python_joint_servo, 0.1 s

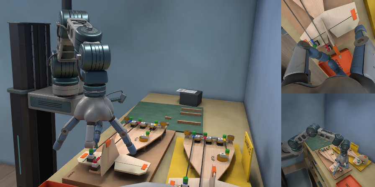R joints 60 -15 44 68 0 68 26, 483 -491 910, 0 1 -100, 32 -95 -1, 4, tips 0 -11 128, 107 0 151, 0 12 128, -107 0 150. Torso joints 575. Base. Camera 848 -1126 1254, -34 91 -24, 93 35 4
arm.servo_j([1.052, -0.256, 0.773, 1.194, -0.007, 1.180, 0.455])
arm.gripper.move(0.004)
arm.move_thumb(0.000, -0.011, 0.128)
arm.move_index(0.107, 0.000, 0.151)
arm.move_middle(0.000, 0.012, 0.128)
arm.move_ring(-0.107, 0.000, 0.150)
torso.move(0.575)
base.move(0.000, 0.000, 0.000)

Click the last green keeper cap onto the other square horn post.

arm.servo_j([1.051, -0.256, 0.802, 1.215, 0.004, 1.124, 0.450])
arm.gripper.move(0.000)
arm.move_thumb(0.000, -0.010, 0.126)
arm.move_middle(0.000, 0.009, 0.125)
base.move(0.000, 0.000, 0.001)
